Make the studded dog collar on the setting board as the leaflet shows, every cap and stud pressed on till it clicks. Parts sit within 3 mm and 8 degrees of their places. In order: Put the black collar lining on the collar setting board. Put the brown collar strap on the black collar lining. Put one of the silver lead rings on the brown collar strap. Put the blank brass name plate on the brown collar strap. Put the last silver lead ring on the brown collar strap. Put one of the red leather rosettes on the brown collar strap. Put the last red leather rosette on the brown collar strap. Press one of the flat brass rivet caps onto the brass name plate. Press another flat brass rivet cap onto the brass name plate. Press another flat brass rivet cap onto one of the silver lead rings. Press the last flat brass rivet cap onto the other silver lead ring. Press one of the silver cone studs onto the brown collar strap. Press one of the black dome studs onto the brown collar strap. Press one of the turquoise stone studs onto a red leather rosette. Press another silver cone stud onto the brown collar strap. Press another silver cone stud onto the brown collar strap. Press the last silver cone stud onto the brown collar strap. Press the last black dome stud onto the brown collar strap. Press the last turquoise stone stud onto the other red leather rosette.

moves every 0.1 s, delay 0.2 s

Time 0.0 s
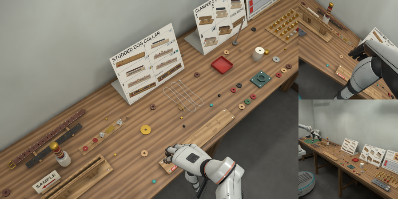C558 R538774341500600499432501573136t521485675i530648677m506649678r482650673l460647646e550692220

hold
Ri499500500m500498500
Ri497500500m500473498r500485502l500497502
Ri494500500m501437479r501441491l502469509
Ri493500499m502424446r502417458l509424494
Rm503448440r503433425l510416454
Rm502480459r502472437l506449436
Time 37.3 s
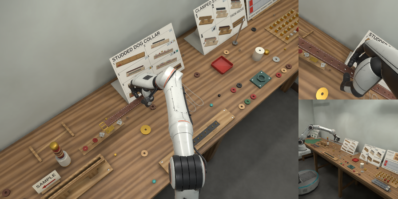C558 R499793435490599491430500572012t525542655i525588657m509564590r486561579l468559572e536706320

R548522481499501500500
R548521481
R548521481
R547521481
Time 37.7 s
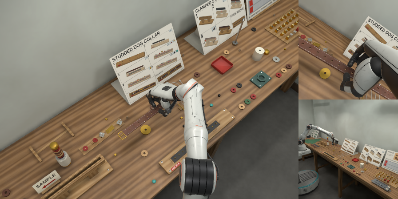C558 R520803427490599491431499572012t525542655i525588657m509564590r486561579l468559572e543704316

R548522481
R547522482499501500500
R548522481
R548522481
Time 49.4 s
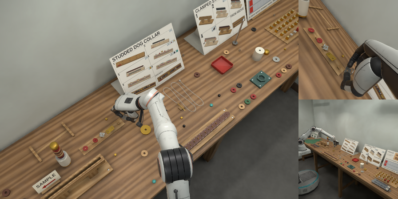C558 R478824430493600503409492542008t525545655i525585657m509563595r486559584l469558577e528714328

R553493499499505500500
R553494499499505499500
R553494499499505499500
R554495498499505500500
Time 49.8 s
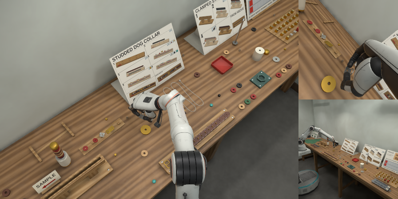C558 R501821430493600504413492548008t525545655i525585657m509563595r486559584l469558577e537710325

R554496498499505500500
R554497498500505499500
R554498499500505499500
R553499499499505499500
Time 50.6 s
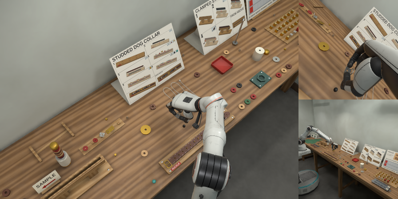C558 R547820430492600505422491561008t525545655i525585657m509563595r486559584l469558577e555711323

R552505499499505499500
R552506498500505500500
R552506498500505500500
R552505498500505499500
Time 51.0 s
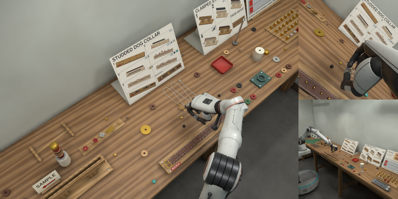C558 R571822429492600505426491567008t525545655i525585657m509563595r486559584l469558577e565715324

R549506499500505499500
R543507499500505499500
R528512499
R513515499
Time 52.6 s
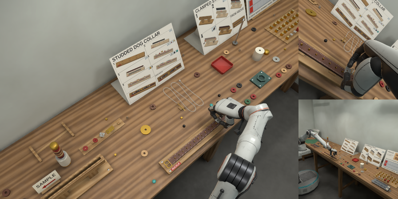C558 R595830429494600505432492573008t525545655i525585657m509563595r486559584l469558577e576724326

R498504500
R499502501
R499503501
R499504500
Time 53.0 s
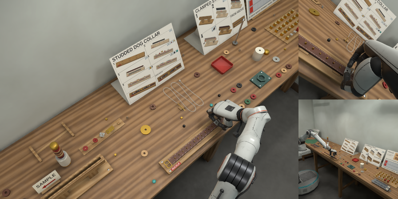C558 R594833428493600505431492572008t525545655i525585657m509563595r486559584l469558577e576725327

R499505499
hold
hold
hold
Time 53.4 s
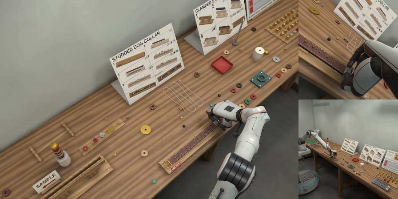C558 R594835428493600505431492572008t525545655i525585657m509563595r486559584l469558577e576726327

Rt499503499i500497499
Rt500501500i500499500
Rt500499500i500501500
Rt501498500
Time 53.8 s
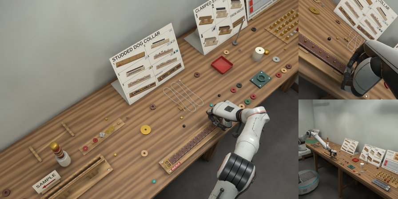C558 R594835428493600505431492572008t524545655i525585657m509563595r486559584l469558577e576726327

Rt501497500i500503500
Rt500497500
Rt499494500i499507500m500500502r500499501l500499501
Rt499491501i499508500m500499505r500498504l500499502
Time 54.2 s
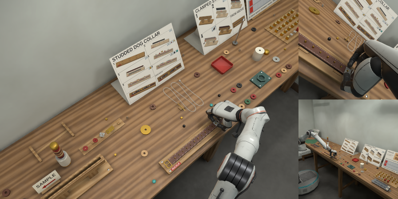C558 R593835428493600505431492572012t525542655i525588657m509563595r486559584l469558577e576726327

Rt499492500i499506499m500499507r500498507
Rt499498500m500500506r500499506l500500502
R500498499t500503500m500500504l500500502
R500490499r500500503l500500502
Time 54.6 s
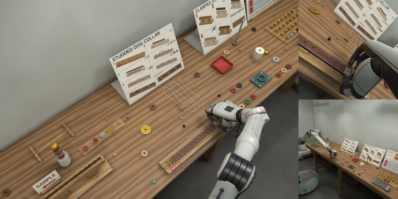C558 R593835428493600505431492572023t524534655i524595656m509562603r486557591l469557579e576726327

R499481499m500500502l501500502
R494476501l501500502
R487477503l500500502
R475481508501500499500l500500502
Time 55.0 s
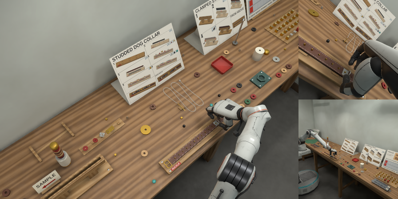C558 R593829428493600505431492572020t524537655i524595656m509562605r486557594l470557582e575723326

R464486511502500498500l500499502
R453488515502501498500
R449489517502501498500l501499501
R446490516502501498500
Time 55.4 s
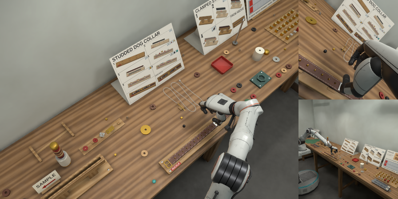C558 R579822433496600507431492572020t524538655i524595656m509562605r486557594l469556584e567717325

R446491514503501498500
R445491511503501498500
R445493508503501498500
R444494505503501497500
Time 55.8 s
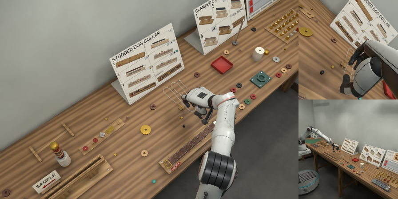C558 R555819440499600510432492573020t524538655i524596656m509562605r486557594l470555584e555712324

R442496502503501497500
R442497499503501498500
R444498497503501498500
R444498496503501498500
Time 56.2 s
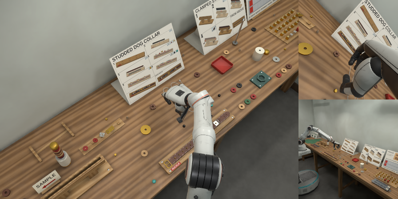C558 R531818442504599513433493574020t524538655i524596656m509562605r486557594l470555584e544708321

R442497495503501498500
R443498495503500498500
R443498495503500498500
R442499495503501498500
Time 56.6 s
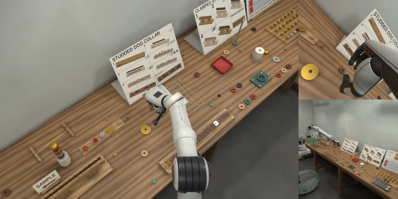C558 R507817441508598516434493575020t524538655i524596656m509562605r486557594l470555584e534705318

R443498495503501498500
R445498496502501498500
R446498496502501498500
R448498495503500498500
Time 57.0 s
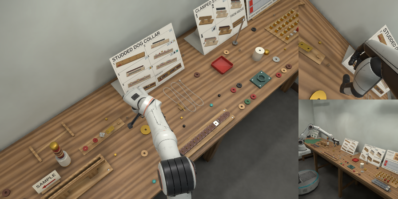C558 R482817439512597519435493576020t524538655i524596656m509562605r486557594l470555584e524706318

R451498495503500498500
R458501490502501499500
R468505483502501499500
R477508476502501499500
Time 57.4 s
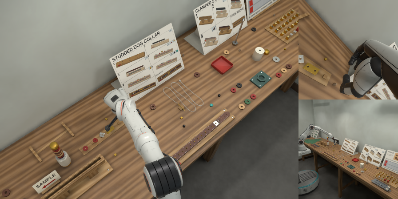C558 R462818437516596522436493576020t524538655i524596656m509562605r486557594l470555584e514708317

R484509475502500499500
R492511475501500499500
R499513475501501499500
R501514477501501499500
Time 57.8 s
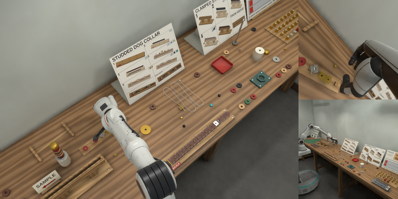C558 R454822427518595524436493576020t524538655i524596656m509562605r486557594l470555584e511706313

R501517483
R501520490
R501515495
hold
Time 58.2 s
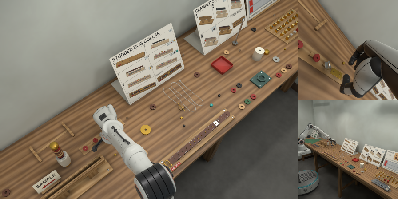C558 R455829420519595525437492577020t524538655i524596656m509562605r486557594l470555584e510706312

hold
hold
hold
hold
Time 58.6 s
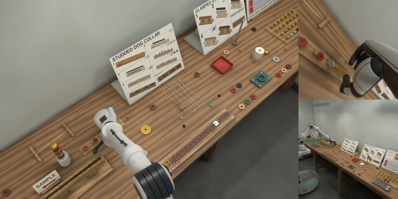C558 R455830420519595525437492577020t524538655i524596656m509562605r486557594l470555584e510706312

R502499499
R503500500
hold
hold
R501499499500500499500
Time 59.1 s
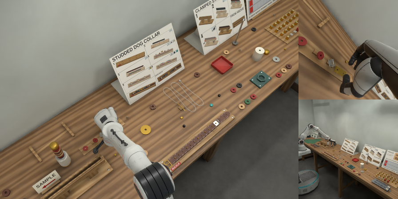C558 R455830420519595525437492577020t524538655i524596656m509562605r486557594l470555584e510706312

hold
R500501499
R499507498
R498512498499500500500
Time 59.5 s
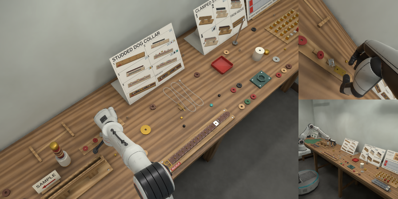C558 R455831420520595525437493577020t524538655i524596656m509562605r486557594l470555584e510706312

R498515498
R499513500499500499500
R501511501
R502507501
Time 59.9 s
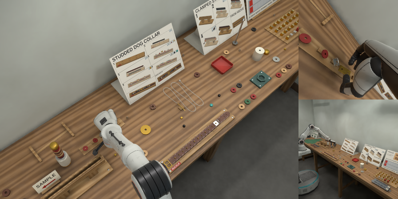C558 R455837419521595524437495577020t524538655i524596656m509562605r486557594l470555584e507709315

R502503500
hold
hold
R500499500t500502499i500498500
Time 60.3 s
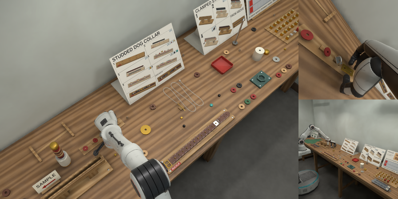C558 R455839420521595523437495577020t524538655i524596656m509562605r486557594l470555584e507710316

R499499501t500505499i500495500
Rt500505500
Ri500495500
Ri500495500
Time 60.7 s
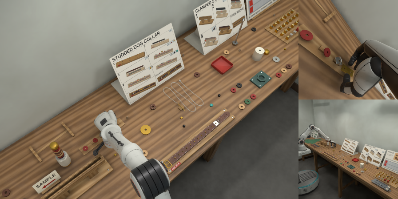C558 R454839420521595524437495577014t524542654i524592656m509562605r486557594l470555584e507710316

Rt500502500i500495500
Rt500502500i501495500
Rt500503500i501495500
Rt500504500i501495500
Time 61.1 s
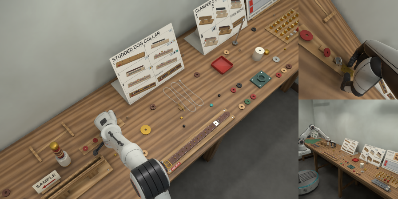C558 R455839420521595524437495577009t524544655i525586657m509562605r486557594l470555584e507710316

Rt500504500i500495500
Rt500501499i500498499
Rt501503498i501496497m500500497r499501497l500500498
R501498499m500499495r500500496l500500496
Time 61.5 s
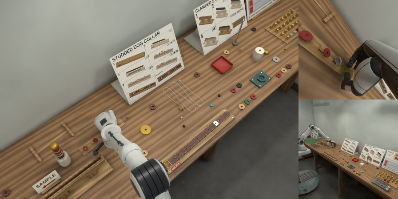C558 R454839420521595524437495577006t524545656i525584658m509562605r486557594l470555584e507710316

R501491499t501505498i501495498r500500496
R501482500t500505498m500500495r500500496l501501496
R500475500
R500473499m500501497r500501497l500501497
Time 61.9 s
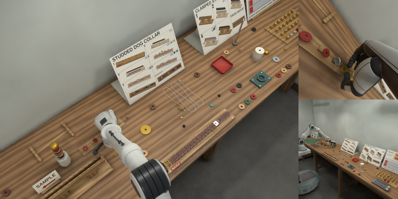C558 R455836420521595524437495577005t525545655i526583657m509561600r486557589l470556580e508709315

R501473499
R501472499500500501500m500501498r499502498
R503468499
R504464499499500502500
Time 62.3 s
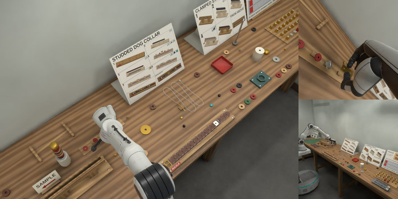C558 R454824420520595524437494577006t525546655i526583657m509562596r486558586l469557577e511704310

R513467499498500502500
R528478497497499502500
R539488495497499503500
R544494494497500503500
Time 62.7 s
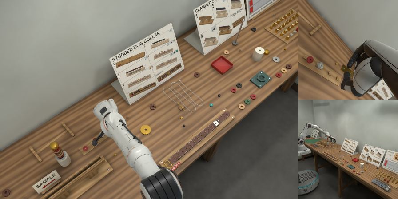C558 R460811419518596522436494577006t525546655i526583657m509563596r485559585l469557577e517699304

R544498494497500502500
R545499494497499502500
R546499494498499502500
R548499494498500502500
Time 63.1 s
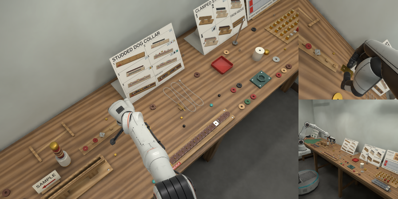C558 R481810417513598518435494576006t525546655i526583657m509563596r485559585l469557577e525695299

R550500493497500502500
R553500492497499502500
R555500492497499502500
R556500492497499502500
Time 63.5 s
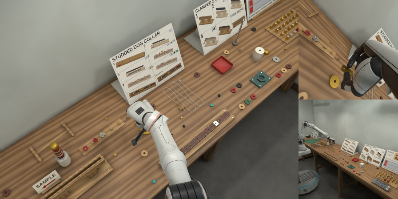C558 R499810414509598516435494576006t525546655i526583657m509563596r485559585l469557577e533693295

R554501493496499502500
R555503492496499502500
R554506492496499502500
R553509493496499502500
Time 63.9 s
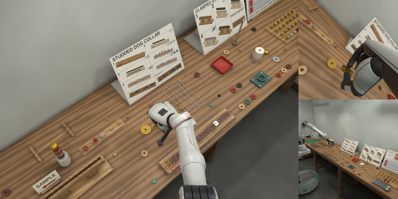C558 R523810411504599512434494575006t525546655i526583657m509563596r485559585l469557577e540693295

R552513493497500502500
R551516492497500501500
R550519492496499501500
R548520493496499502500
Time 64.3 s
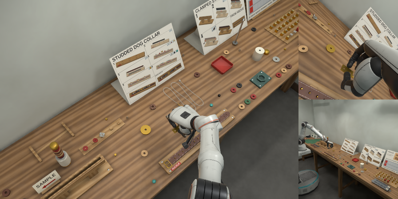C558 R548816408500600508434494574006t525546655i526583657m509563596r485559585l469557577e547695299

R546521493497500502500
R539520494497500501500
R524519496
R510517498
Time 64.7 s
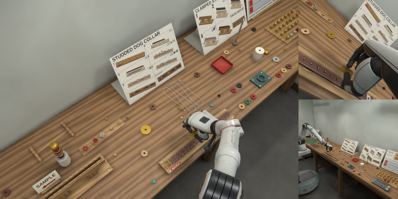C558 R564824405496600504433494574006t525546655i526583657m509563596r485559585l469557577e557700306

R502509499500500499500
Rt499504499i500494497
hold
hold
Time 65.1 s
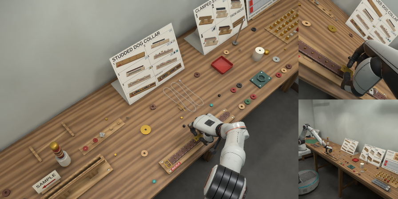C558 R567829405496600503433495574006t525546655i525583657m509563596r485559585l469557577e559702309

hold
hold
R498499499
hold
R498499499
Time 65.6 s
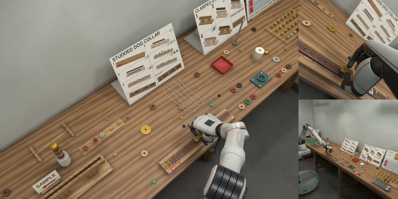C558 R567829405496600503433495574006t524545655i525583657m509563595r485559585l469557577e559702309

hold
hold
R499502497500499500500
R497506495500498500500
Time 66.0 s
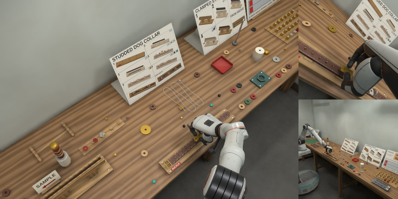C558 R567829405497600504433495574006t524545655i525583657m509563595r485559585l469557577e559702309

R496508495500498500500
R497507496500498500500
R498505498
R499504501
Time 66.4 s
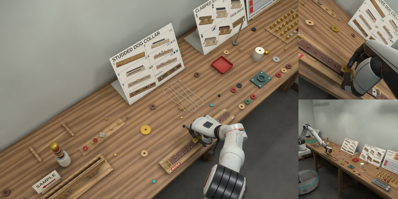C558 R565832403496600503431495572006t524545655i525583657m509563595r485559585l469557577e559703310

R499503502
R499502501
R500503500
R500504499
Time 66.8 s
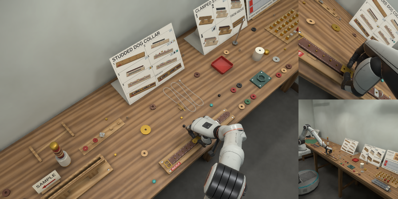C558 R565833404496600503431495572006t524545655i525583657m509563595r485559585l469557577e560704311

R500503499
hold
hold
R499499499
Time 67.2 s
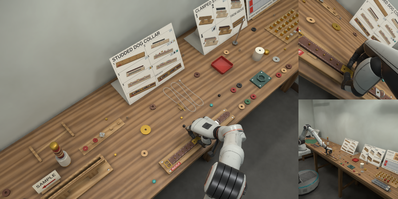C558 R565835404496600503431495572006t524545655i525583657m509563595r485559585l469557577e560704312

Rt500503499i501496498
Rt500501499i500499499
Rt500499500i500501500
Rt500498500i500502500
Rt500497500i500502500
Rt500497500i499503500
Rt500495500i499507500m500500503r500499502l500499502
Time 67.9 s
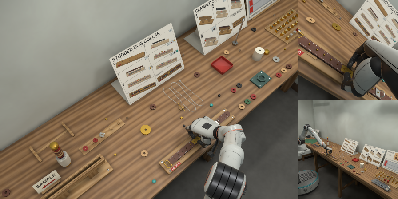C558 R565835404496600503431495572008t524544655i525585657m509563596r485559585l469557577e560704312

Rt500494500i499510499m500498505r500500503l501498503
Rt500497500i499507499m500498506r500500503l501498504
Rm500500506r500500503l501499503
Rr500500503l501500503
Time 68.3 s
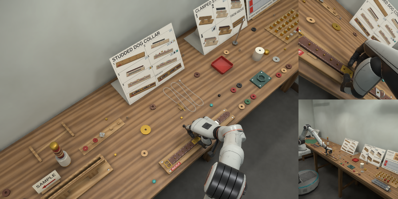C558 R565835404496600503431495572018t524538655i524594657m509561600r486559588l469555580e560704312

Rm500501503r500500503
R500498499l500500502
R499490499r500499502l500501502
R498481499
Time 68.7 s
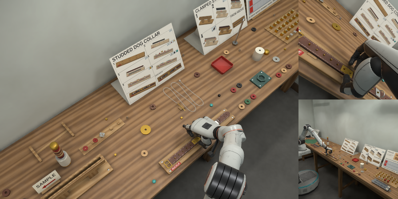C558 R565835404496600503431495572019t524538655i524595656m509562605r486558592l470555583e560704312

R493477500r500499501
R485478501500499500500
R472483502500496500500
R460489503500492500500
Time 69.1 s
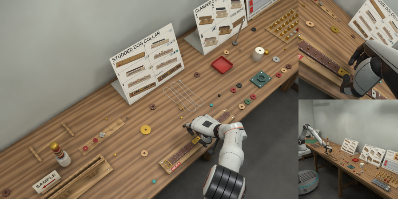C558 R563827404496600504431495572019t524538655i524595656m509562605r486557593l469556585e557701308

R451493504500490500500
R446493505500490500500
R444492505500491501500
R444492505500491501500
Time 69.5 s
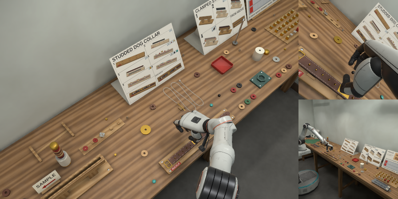C558 R545823406497600503423495563019t524538655i524595656m509562605r486557593l469556585e550699308

R444493506501491501500
R444495506501491501500
R443497505500491501500
R443498505500490501500
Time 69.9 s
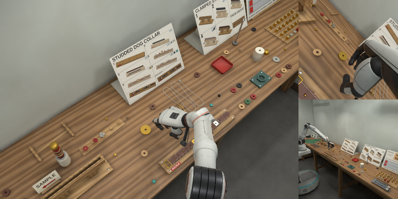C558 R521820408497600503415496552019t524538655i524595656m509562605r486557593l469556585e542700310

R444499505501490502500
R444500505501491502500
R444502505501491501500
R443503506501491501500
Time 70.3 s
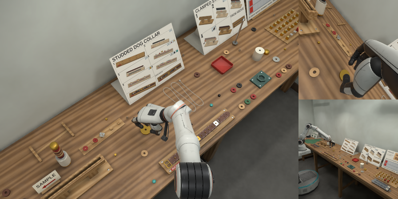C558 R496820411496600502408496539019t524538655i524595656m509562605r486557593l469556585e534703315

R443505506501491502500
R445506505500491502500
R445506505501491501500
R446506505501491501500
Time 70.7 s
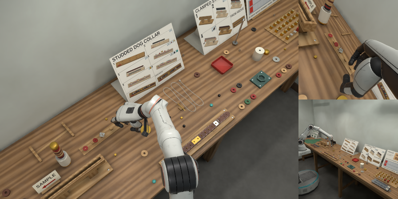C558 R472822413496600501403496525019t524538655i524595656m509562605r486557593l469556585e525709322

R452508505501492502500
R461511504501493502500
R475516502
R489518501
